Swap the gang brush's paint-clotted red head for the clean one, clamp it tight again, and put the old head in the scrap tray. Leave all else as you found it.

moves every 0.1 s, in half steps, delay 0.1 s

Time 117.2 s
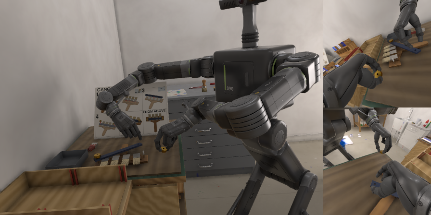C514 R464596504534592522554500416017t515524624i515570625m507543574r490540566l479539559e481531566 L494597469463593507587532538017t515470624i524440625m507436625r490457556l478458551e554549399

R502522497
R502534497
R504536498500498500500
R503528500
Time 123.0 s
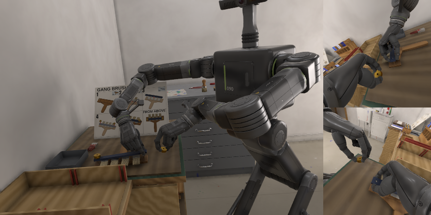C514 R472604479541591502504500400009t515530624i515564625m507545562r490543556l478542551e481533567 L494597469463593507587532538017t515469624i524439625m506436626r490457556l478458551e554549399

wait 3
Rt500505499i501495499
Rt501500500i500499500
Rt500499500i500501500 Lt500483495i499506498
Rt500498500i500501500
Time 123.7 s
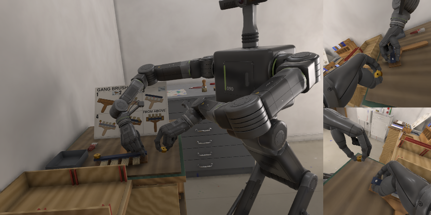C514 R472605479541591502504500400010t515529624i515565625m507545562r490543556l478542551e481534566 L494597469463593507587532538017t515469624i524439625m506436626r490457556l478458551e554549399

Rt500498500i500502500
Rt500497500i500503500
Rt500495500i500505500m500499504r500499502l500499502
Rm500498507r500498506l500498505
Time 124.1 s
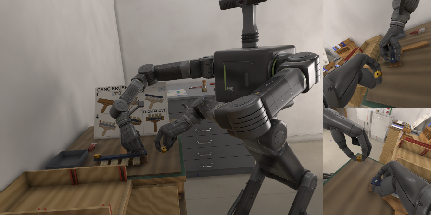C514 R472605479541591502504500400014t515527624i515567625m507545562r490543556l478542551e481534566 L494597469463593507587532538017t515470624i524440625m506436626r490457556l478458551e554549399

Ri500502500m499499508l500499504
Rm499500506
Rm500500502r500500502l500500502
Rm500500502r500500502
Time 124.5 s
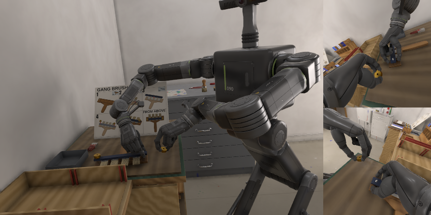C514 R472605479541591502504500400019t515523624i515571625m506543571r490541562l478540556e481534566 L494597469463593507587532538017t515470624i524440625m506436626r490457556l478458551e554549399

Rm500500502r500500502
Rr500500502l501500502
R501494498m500500502r500500502
R501488498
R500476500499498502500l500499501 L500496500500498500500
R496462502496494502500 L493494503501494496500
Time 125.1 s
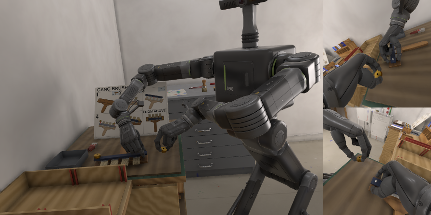C514 R471604479541591502504500400019t515523624i515571625m506543574r490541565l479540559e481533566 L494597469463593507587532538017t515470624i524440625m506436626r490457556l478458551e554549399

R485458504489488502500 L484488508501488491500
R471464509482480502500 L472482515503480485500
R465474512478472504500e496512488 L463478518506474482500
R462478512477470505500e496512482 L457478519505472479500
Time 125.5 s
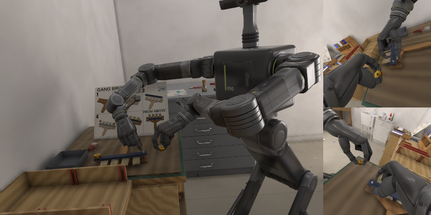C514 R468597480539592498512493401019t515523624i515571625m506543574r490540566l478539560e482533567 L491595470468595505585526546017t514470624i524440625m506436626r490457556l478458551e550549403

R465478512475470507500e495520479 L455478519503470478500
R469480512475470507500e496530478 L456478520502468477500
R471484514477470508500e497532476 L458480522501468478500
R471486516477470508500e497532473 L456484520499468480500e469480586
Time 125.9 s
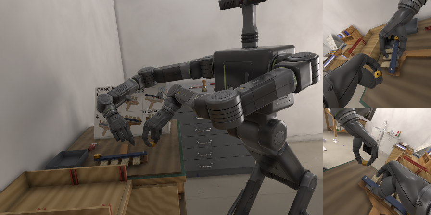C514 R460593482536593490534477409019t515523624i515571625m506543574r490540566l478539560e481537564 L481591474484599503576511564017t514470624i524440625m506436626r490457556l478458551e542547417

R476488517477470508500 L459492520499470480500e470468587
R479490519479470509500 L464502516497474483500e478468580
R481492521477470511500 L476510510498482489500e486484561
R484492523477470511500 L490512503
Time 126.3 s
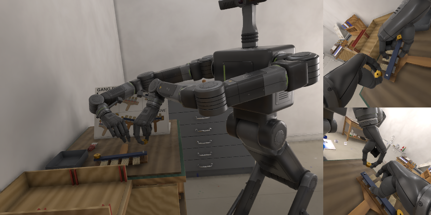C514 R454591486534593482554466423019t515523624i515571625m506543574r490540566l478539560e480542558 L473590479498600500562501578017t514470624i524440625m506436626r490457556l478458551e537541434

R488496524479470512500 L501508498500498500500
R494502525480470515500
R498506530480472515500
R503510534478472514500
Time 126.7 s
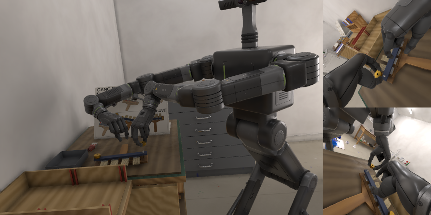C514 R450591491530592474572460443019t515523624i515571625m506543574r490540566l478539560e480543554 L472593479500600499559500581017t514470624i524440625m506436626r490457556l478458551e536541437

R506514536480470515500
R509516539480470515500
R511520537481472516500 L503498500
R510530534482474514500
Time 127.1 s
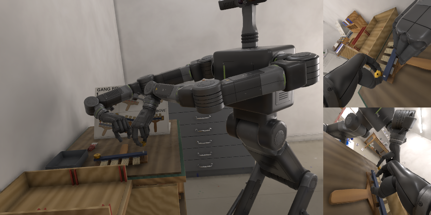C514 R451594498526590466586462465019t515523624i515571625m506543574r490540566l478539560e480545556 L472593479500600499559500581017t514470624i524440625m506436626r490457556l478458551e536542437

R509536526486478512500
R507536517491486509500
R506534509495492504500e501508491
R503528502
